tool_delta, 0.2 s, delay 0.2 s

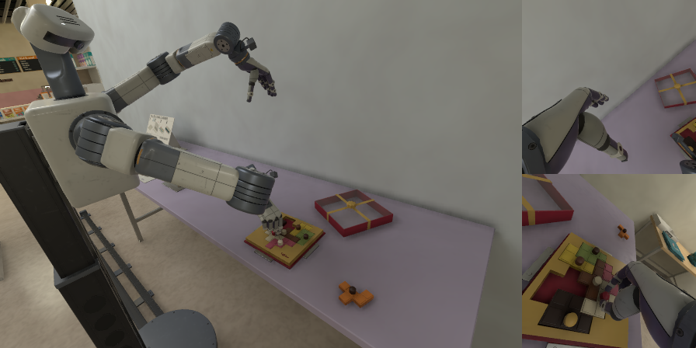R -15 583 730, 0 100 0, 58 0 -81, 9, tips 16 30 124, 16 62 125, 6 45 63, -10 43 56, -22 41 51. L -12 139 955, 0 100 0, -78 0 -63, 96, tips 15 12 123, 21 -106 124, 4 -106 125, -13 -107 122, -28 -104 102. Base. Camera 622, -5 43 90, 99 11 0

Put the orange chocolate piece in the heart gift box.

R500501488500500500504t500498500i499504500m500500505r500499504l500499504 Lt500500500 B500500500
